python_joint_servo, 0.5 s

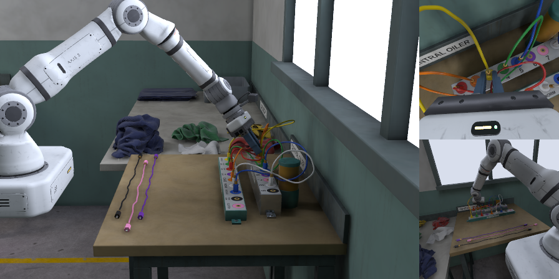R joints -26 49 86 -58 31 95, 738 227 959, 57 -21 -80, -36 -93 -1, 13. Torso joints 569. Camera 532 -1305 1420, 3 96 -27, 100 -3 0
arm.servo_j([-0.461, 0.857, 1.498, -1.017, 0.546, 1.660])
arm.gripper.move(0.013)
torso.move(0.569)

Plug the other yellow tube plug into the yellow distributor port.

arm.servo_j([-0.459, 0.876, 1.490, -1.039, 0.541, 1.670])
arm.gripper.move(0.000)
